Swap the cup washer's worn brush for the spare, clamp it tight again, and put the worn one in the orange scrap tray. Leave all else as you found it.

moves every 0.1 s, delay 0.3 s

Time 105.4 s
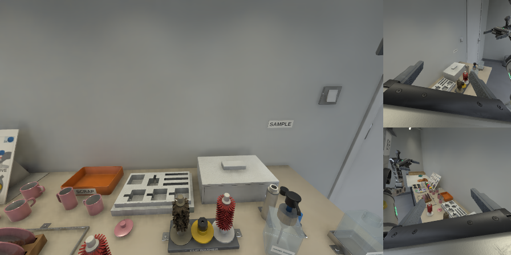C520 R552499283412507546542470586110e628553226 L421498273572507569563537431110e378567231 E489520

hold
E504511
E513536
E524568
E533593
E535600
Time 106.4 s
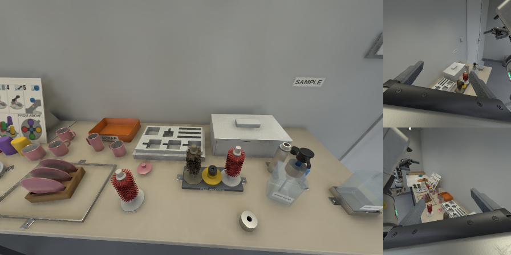C542 R559488277419507558553470579110e628543210 L429488286581507559553537423110e381556249 E496543

hold
hold
hold
hold
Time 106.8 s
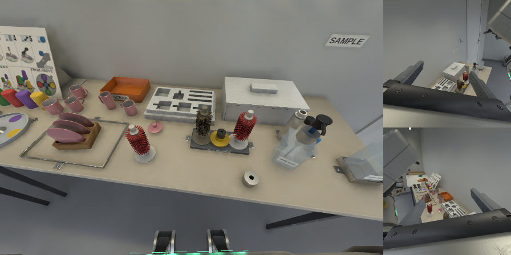C550 R562485276421507562557470576110e627540206 L432485290583507555549537421110e382553256 E499550

R498505504498501498460
R495510509495501496460
R491517515491502493460
R489523519488503491468
R488527521487504489500
R487528521487504489500
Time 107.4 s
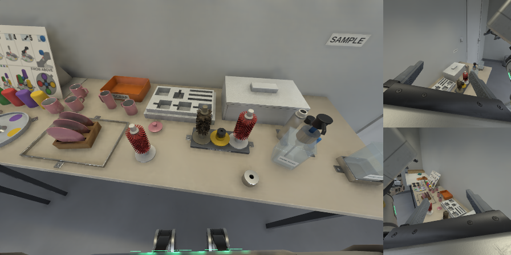C550 R560488278423514562557471577070e628537208 L432485290583507555549537421110e382553256 E499550

R486529521487504489500
R487529520487504489500
R487529519486504489500
R487530519486504489500
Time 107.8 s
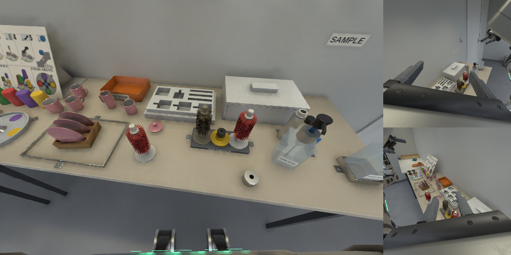C550 R555500287430537561557477579042e631528219 L432485290583507555549537421110e382553256 E499550

R486530519487504489500
R486530518487504489500
R486531516486504489500e487493552
R486532516486504489500
